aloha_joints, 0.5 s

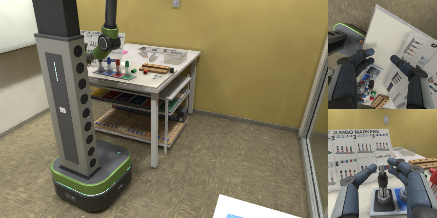R joints -78 3 65 68 45 29, 378 190 930, 100 -4 0, -4 -100 5, 24, tips 0 -21 145, 12 20 147, -12 20 146. L joints 38 -18 128 9 -70 167, 345 410 961, 0 0 -100, 90 43 0, 36, tips 0 27 145, 12 -26 147, -12 -26 147. Torso joints 731. Base. Camera -1124 -1146 1437, 80 40 -45, 46 -89 2
[0.666, -0.319, 2.231, 0.150, -1.226, 2.920, 0.28, 0.000, 0.027, 0.145, 0.012, -0.026, 0.147, -0.012, -0.026, 0.147, -1.368, 0.044, 1.130, 1.186, 0.781, 0.505, 0.19, 0.000, -0.021, 0.145, 0.012, 0.020, 0.147, -0.012, 0.020, 0.146, 0.731, 0.000, 0.000, 0.000]

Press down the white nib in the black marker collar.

[0.666, -0.319, 2.231, 0.150, -1.226, 2.920, 0.28, 0.000, 0.027, 0.145, 0.012, -0.026, 0.147, -0.012, -0.026, 0.147, -1.371, 0.036, 1.150, 1.199, 0.780, 0.488, 0.19, 0.000, -0.021, 0.145, 0.012, 0.020, 0.146, -0.012, 0.020, 0.146, 0.731, 0.000, 0.000, 0.000]
